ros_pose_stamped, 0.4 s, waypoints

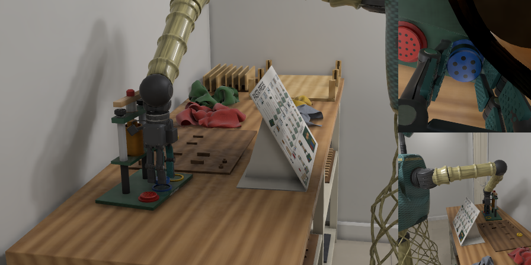R 741 -315 53, 0 1 -100, -75 -66 0, 41. Base. Camera 1359 1244 643, -41 -87 -27, -90 44 -4
pose: {position: {x: 0.7412, y: -0.3151, z: 0.0531}, orientation: {x: -0.911, y: 0.411, z: 0.002, w: 0.003}}
gripper: {position: 0.0412}
base: {forward: 0.0000, left: 0.0000, turn_left: 0.000}

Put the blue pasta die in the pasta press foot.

pose: {position: {x: 0.7423, y: -0.3150, z: 0.0485}, orientation: {x: -0.912, y: 0.411, z: 0.003, w: 0.003}}
gripper: {position: 0.0315}
